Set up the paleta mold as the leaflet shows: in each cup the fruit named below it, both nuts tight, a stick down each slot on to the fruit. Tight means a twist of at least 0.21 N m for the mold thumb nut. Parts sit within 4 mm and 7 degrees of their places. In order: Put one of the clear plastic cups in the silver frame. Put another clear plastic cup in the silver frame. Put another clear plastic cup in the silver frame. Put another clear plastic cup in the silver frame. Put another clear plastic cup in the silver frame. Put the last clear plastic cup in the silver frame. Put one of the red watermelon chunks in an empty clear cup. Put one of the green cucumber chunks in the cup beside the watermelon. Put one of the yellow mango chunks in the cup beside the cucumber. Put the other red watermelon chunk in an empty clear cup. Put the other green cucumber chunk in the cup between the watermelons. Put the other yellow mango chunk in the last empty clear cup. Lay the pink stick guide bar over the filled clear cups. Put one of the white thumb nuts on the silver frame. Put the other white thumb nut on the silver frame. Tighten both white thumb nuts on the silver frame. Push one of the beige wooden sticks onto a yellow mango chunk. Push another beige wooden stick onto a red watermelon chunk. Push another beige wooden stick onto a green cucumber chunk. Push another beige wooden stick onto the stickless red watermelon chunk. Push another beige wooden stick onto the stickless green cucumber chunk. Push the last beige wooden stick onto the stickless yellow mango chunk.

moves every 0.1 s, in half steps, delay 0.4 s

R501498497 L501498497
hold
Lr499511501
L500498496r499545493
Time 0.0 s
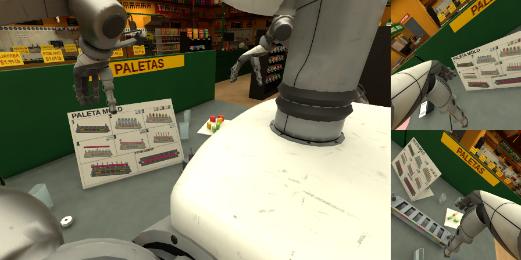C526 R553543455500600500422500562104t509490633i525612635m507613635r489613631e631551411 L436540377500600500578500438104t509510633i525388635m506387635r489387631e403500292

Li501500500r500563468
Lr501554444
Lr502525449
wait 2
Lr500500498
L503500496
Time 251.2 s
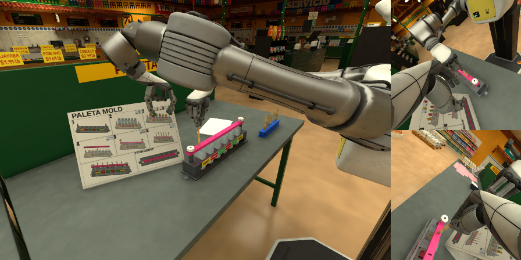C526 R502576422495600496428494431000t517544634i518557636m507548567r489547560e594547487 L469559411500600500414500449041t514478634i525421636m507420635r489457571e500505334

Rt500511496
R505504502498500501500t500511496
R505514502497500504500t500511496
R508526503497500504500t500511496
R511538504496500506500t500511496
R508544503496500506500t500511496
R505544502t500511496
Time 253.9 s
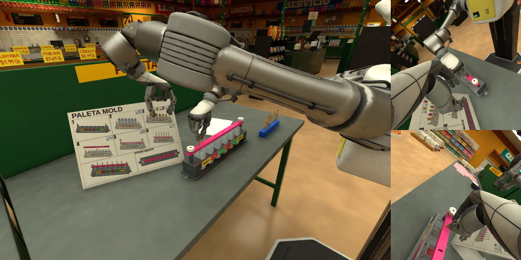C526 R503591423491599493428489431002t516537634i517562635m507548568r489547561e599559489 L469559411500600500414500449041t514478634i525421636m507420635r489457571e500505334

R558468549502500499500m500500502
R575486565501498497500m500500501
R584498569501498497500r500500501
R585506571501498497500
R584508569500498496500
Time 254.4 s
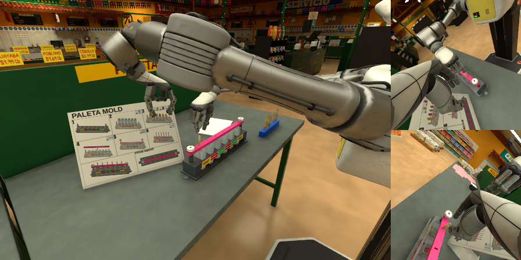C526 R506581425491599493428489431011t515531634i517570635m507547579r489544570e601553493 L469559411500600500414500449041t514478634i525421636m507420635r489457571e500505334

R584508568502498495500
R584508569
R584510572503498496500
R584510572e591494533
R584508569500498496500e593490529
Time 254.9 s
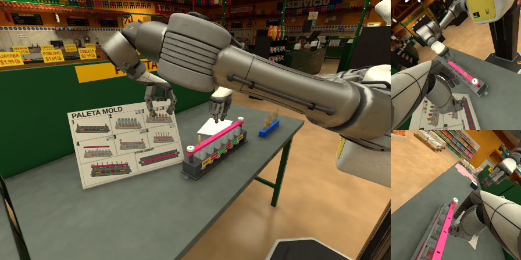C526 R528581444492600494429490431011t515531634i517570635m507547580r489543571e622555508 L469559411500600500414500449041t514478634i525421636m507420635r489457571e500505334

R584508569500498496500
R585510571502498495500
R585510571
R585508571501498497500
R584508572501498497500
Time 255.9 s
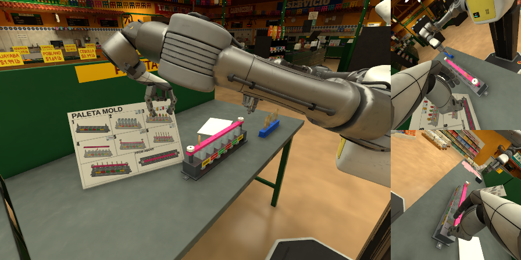C526 R573586482495600497430495428011t515531634i517570635m507547580r489543571e675551521 L469559411500600500414500449041t514478634i525421636m507420635r489457571e500506334

R584508569503498496500
R582510568500498496500
R583510570500498496500
R578512566503498496500
R568514555
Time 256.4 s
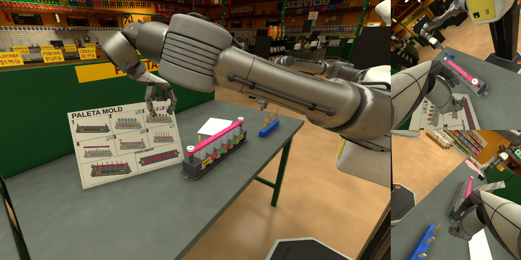C526 R596588501497600499431497427011t515531634i517570635m507547580r489543571e699544517 L470559411500600500414500449041t514478634i525421636m507420635r489457571e500506334

R550518542
R531520525501498497500
R516516510
R505506502
R502500499
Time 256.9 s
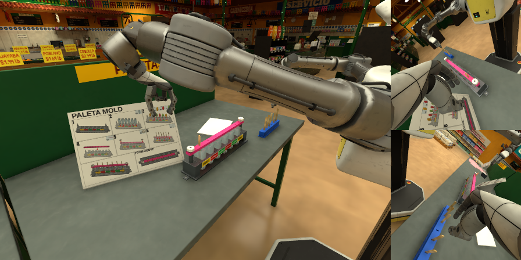C526 R616591519499600500433499426011t515531634i517570635m507547580r489543571e713537511 L470559411500600500414500449041t514478634i525421636m507420635r489457571e500506334

hold
hold
hold
hold
R497498495
hold
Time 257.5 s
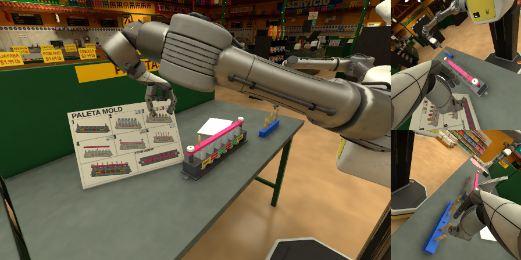C526 R621595523500600500433500426011t515531634i517570635m507547580r489543571e715537510 L470559411500600500414500449041t514478634i525421636m507420635r489457571e500506334

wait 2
R499500498500502500500t501503500i500498500
R497504499t501504500i500496500
R499510498
R502516499t501503500i500496500
R502522499t500503500i500496500e495506503
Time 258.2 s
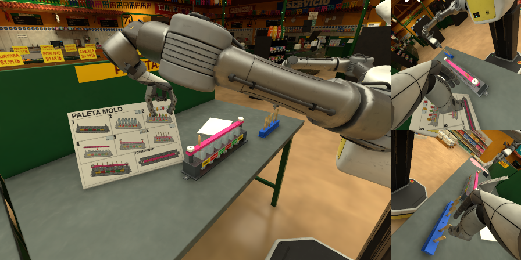C526 R620595523500600500433500426011t515531634i517570635m507547580r489543571e714537511 L470559411500600500414500449041t514478634i525421636m507420635r489457571e500506334

R502526499i500496500
R501524497t500503500i500496500
R503518496t500503500i500496500
R501508497t500503500i500496500
Rt501503500i501495500
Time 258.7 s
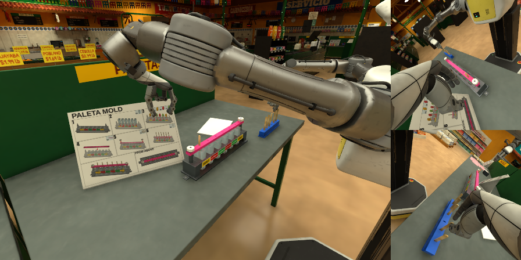C526 R620599523500600500433500426003t516537634i517564635m507547580r489543571e714539511 L470559411500600500414500449041t514478634i525421636m507420635r489457571e500506334

Rt501503500i501495500
Rt501503501
Rt500499500i500499499
R502496499t500504498i500495498r500500499
R502486499t501509496i501491496m500500497r500500497
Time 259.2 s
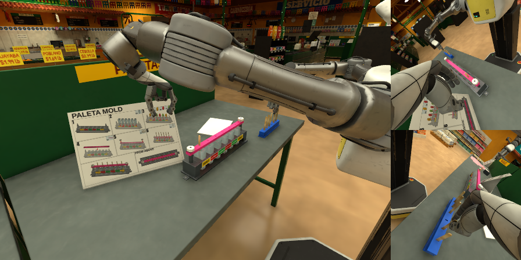C526 R620603523500600500433500426000t517541634i518558636m507547580r489543571e714540511 L470559411500600500414500449041t514478634i525421636m507420635r489457571e500506334

R501472497t501511496i502490496
R501462497t501510497m500500496r500500497
R500460496t501510497m500500497r500500497
R492460484t501510497m500500497r500500497
R481462467t500510497m500500497r500500497
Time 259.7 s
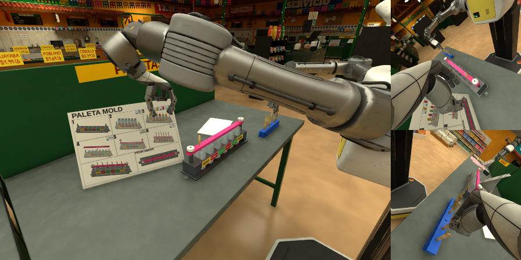C526 R620601523500600500433500426000t517542634i518556635m507547578r489543570e714540511 L470559411500600500414500449041t514478634i525421636m507420635r489457571e500506334

R465468444498500501500t500509497m500500497r500501497
R451474426t500509497m500500497r500501497
R444480416499500503500t500509497m500500497r500501497
R441482411t501510497m500500497
R441482411497500504500e449520524
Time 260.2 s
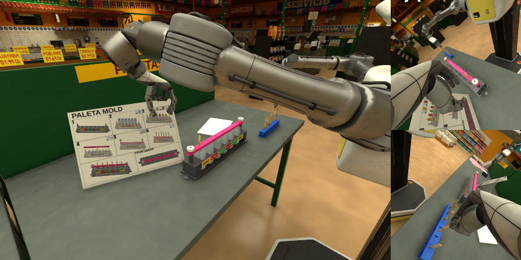C526 R617591518500600500432500426000t517542634i518556635m507547573r489543565e714536511 L470559411500600500414500449041t514478634i525421636m507420635r489457571e500506334

R440482412t501509497m500501498r500501499e443522524
R436482414e431526524
R434484414497500504500e421526522
R432482418t501509497r500501499e409528519
R429484422497500504500e405530517
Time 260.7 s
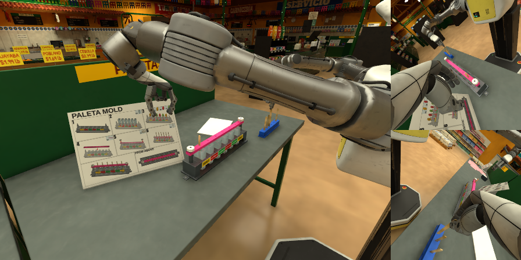C526 R601586495499600499433499426000t517543634i518556635m507547569r489545562e704540515 L470559411500600500414500449041t514478634i525421636m507420635r489457571e500506334

R425482423
R424482426497500504500
R421482428
R419482433497500504500
R415482438
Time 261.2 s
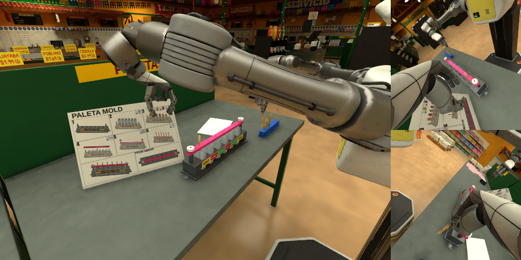C526 R581581473498600498433497426000t517543634i518556635m507548568r489546560e682546521 L469559411500600500414500449041t514478634i525421636m507420635r489457571e500506334

R412482441
R410484447499500503500
R409484452497500504500
R406484456
R405484458498502505500
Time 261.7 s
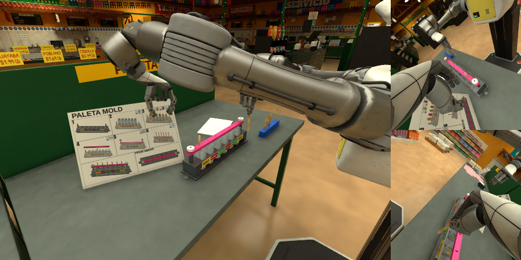C526 R558577455497600496433495426000t517543634i518556635m507548568r489546560e651549520 L469559411500600500414500449041t514478634i525421636m507420635r489457571e500506334

R405484458
R408486459
R417490464500500504500
R431498470
R454508481
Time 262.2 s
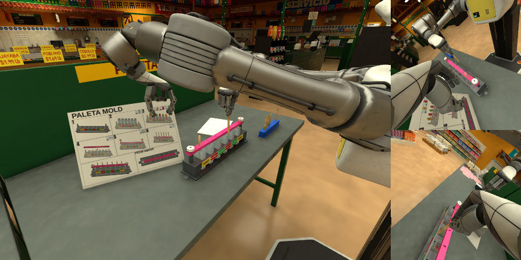C526 R532572442496600494433493426000t517543634i518556635m507548568r489546560e623548510 L469559411500600500414500449041t514478634i525421636m507420635r489457571e500506334

R476512492
R493510499
R501502502499500503500
hold
hold
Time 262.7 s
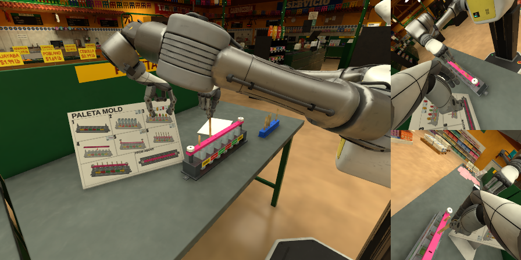C526 R513572433495600494433493426000t517543634i518556635m507548568r489546560e605546498 L469559411500600500414500449041t514478634i525421636m507420635r489457571e500506334

hold
hold
hold
R505498502
hold
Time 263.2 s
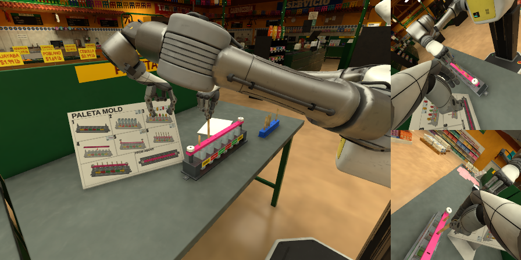C526 R512573433494600494433492426000t517543634i518556635m507548568r489546560e605547497 L469559411500600500414500449041t514478634i525421636m507420635r489457571e500506334

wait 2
R500500500500508500500t501510496i501491497e500496500
R498500501497514499500e501494502
R498500501497516499500
R498504501500516500500
R500504500
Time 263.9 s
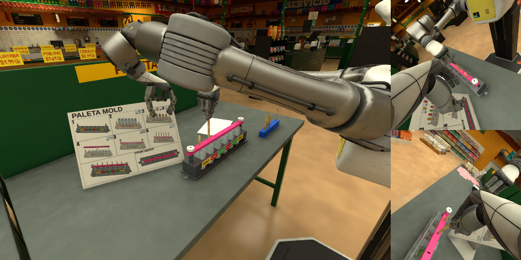C526 R513573433494600494433491426000t517543634i518556635m507548568r489546560e605547498 L469559411500600500414500449041t514478634i525421636m507420635r489457571e500506334

R504508500
R504510500
R503510501
R503508501
R504506500
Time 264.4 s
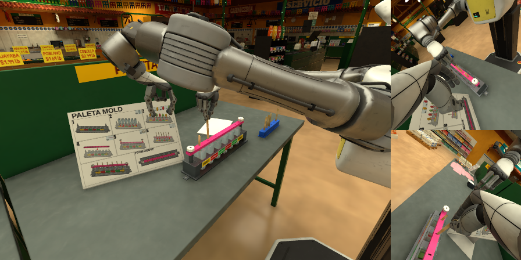C526 R511574434494600494425491435000t517543633i518556635m507548568r489546560e606546498 L469559411500600500414500449041t514478634i525421636m507420635r489457571e500506334

hold
R503504501t501508497i502490496
hold
hold
R504496500
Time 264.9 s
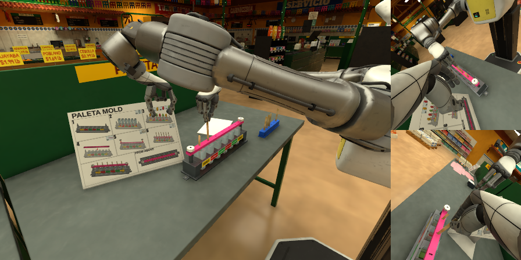C526 R511576434494600494425491435000t518544633i518557635m507548568r489546560e606548499 L469559411500600500414500449041t514478634i525421636m507420635r489457571e500506334

R504488500
R503482501
R503482501
hold
hold
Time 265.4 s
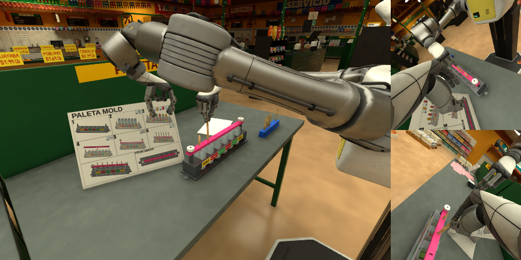C526 R511576434494600494425491435000t517544633i518557635m507548568r489546560e606548498 L469559411500600500414500449041t514478634i525421636m507420635r489457571e500506334

hold
R500500496
R498502492
R500504496500502500500
R502506499
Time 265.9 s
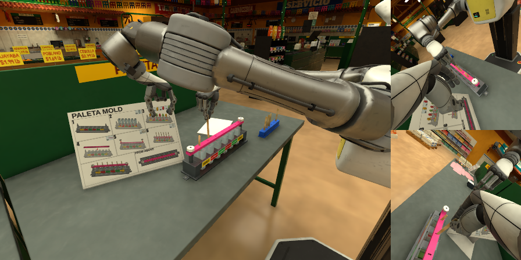C526 R511573434494600494425491435000t517543633i518557635m507548568r489546560e606546498 L469559411500600500414500449041t514478634i525421636m507420635r489457571e500506334

R503508501
R504510500
R504508500
R503504501
hold
